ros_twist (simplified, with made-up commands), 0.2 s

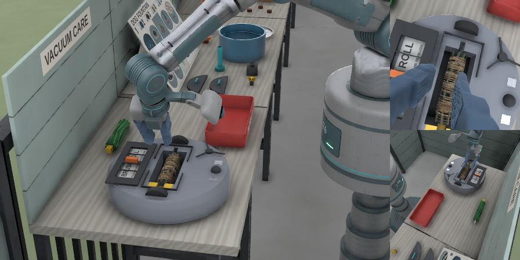R 650 120 988, -18 -38 -91, -93 36 3, 28. Camera 790 1549 1815, -13 -86 -49, -99 16 -2

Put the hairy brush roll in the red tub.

twist: {linear: {x: -0.075, y: 0.022, z: 0.013}, angular: {x: -0.48, y: 0.09, z: 0.06}}
gripper: {position: 0.028}
